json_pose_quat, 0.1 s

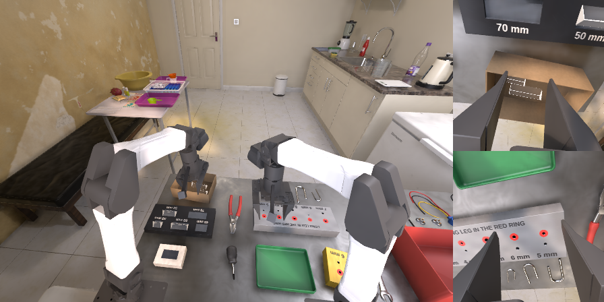R 273 -109 120, -6 -7 -100, -1 100 -7, 75. L 368 184 100, 12 -1 -99, 11 99 0, 48. Camera -74 8 658, 78 7 -62, 9 -100 0
{"right": {"position": [0.273, -0.109, 0.120], "rotation": [0.031, 0.002, -0.999, 0.037], "gripper": 0.075}, "left": {"position": [0.368, 0.184, 0.100], "rotation": [0.058, 0.054, 0.997, -0.003], "gripper": 0.048}}

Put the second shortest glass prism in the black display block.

{"right": {"rotation": [0.031, 0.002, -0.999, 0.038]}, "left": {"position": [0.407, 0.173, 0.095], "rotation": [0.065, 0.075, 0.995, -0.004]}}
